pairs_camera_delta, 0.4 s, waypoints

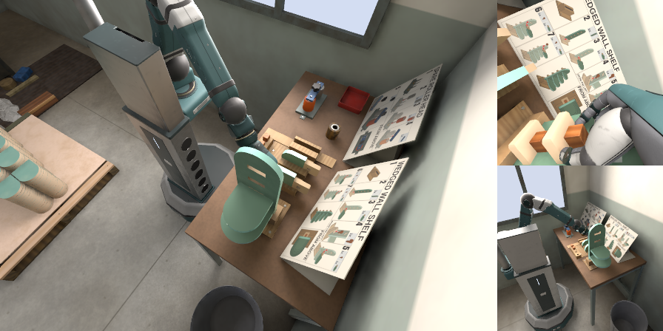R 42 44 781, -9 76 65, 85 40 -35, 22, tips 15 21 124, 16 71 125, 6 44 70. Base. Camera 900, -2 -49 -87

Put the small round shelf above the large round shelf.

position x=+2 y=-8 z=-7 rotation rx=+0.0 ry=+0.1 rz=-0.2 grip=-3 thumb thumb_x=+0 thumb_y=+2 thumb_z=+0 index index_x=-1 index_y=+0 index_z=+0 middle middle_x=+0 middle_y=+0 middle_z=+3 | base forward=+0 left=+0 turn_left=+0.0
